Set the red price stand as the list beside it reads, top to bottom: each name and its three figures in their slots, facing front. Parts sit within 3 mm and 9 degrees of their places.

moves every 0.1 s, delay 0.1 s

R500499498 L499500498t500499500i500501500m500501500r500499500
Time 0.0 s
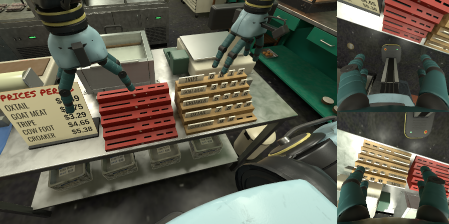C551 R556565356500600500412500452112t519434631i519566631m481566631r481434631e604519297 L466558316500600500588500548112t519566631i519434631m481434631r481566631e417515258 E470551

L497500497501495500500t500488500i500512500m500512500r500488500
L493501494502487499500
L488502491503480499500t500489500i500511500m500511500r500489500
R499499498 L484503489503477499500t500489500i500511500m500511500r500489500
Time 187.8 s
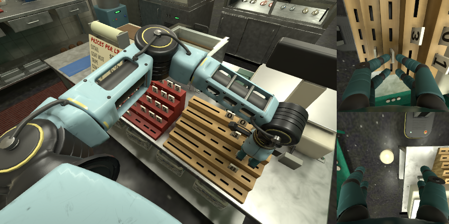C550 R636565228500600500423500564112t519434631i519566631m481566631r481434631e597519162 L568616306513598516563479575010t519513631i519487631m481487631r481513631e496544333 E539550

L500512502500499500500
L500517502
L499517501
L499513500
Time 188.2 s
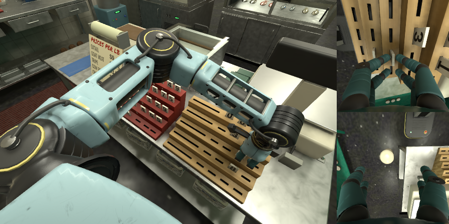C550 R636565228500600500423500564112t519434631i519566631m481566631r481434631e597519162 L569620306512598516563480575010t519513631i519487631m481487631r481513631e497546333 E539550

hold
hold
L498500500t500495500i500505500m500506500r500495500
hold
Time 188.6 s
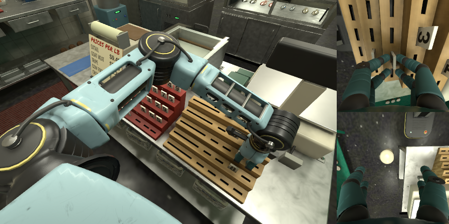C550 R636565228500600500423500564112t519434631i519566631m481566631r481434631e597519162 L569623306513598516562479575009t519512631i519487631m481488631r481513631e497548333 E539550

Lt500495500i500505500r500495500
Lt500499500i500501500m500505500r500495500
Lt500499500i500502500m500502500r500497500
Lt500494497i500509496m500508496r500493497
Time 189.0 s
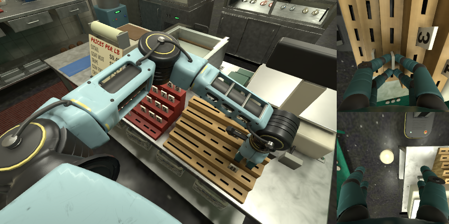C550 R636565228500600500423500564112t519434631i519566631m481566631r481434631e597519162 L569623306513598516562479575004t519510632i519489632m481493632r481508631e497548333 E539550

Lt500489495i500516492m500514492r500487493
Lt500486493i500521489m500519489r500482489
Lr500483490
hold
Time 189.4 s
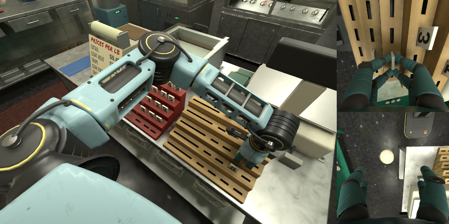C550 R636565228500600500423500564112t519434631i519566631m481566631r481434631e597519162 L569623306513598516562480575001t519508631i519491631m481495630r481506630e497548333 E539550

hold
hold
L498498499
L498490498
L495481498
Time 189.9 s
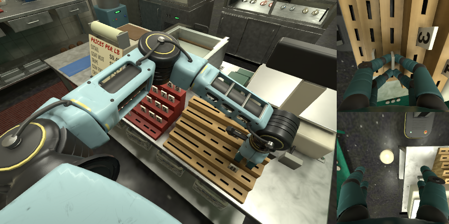C550 R636565228500600500423500564112t519434631i519566631m481566631r481434631e597519162 L569623306513598516562480575000t519508630i519491631m481495630r481506630e497548333 E539550

L484478501
L470480506500500501500e477484511
L455487515500500502500
L442494523500500503500
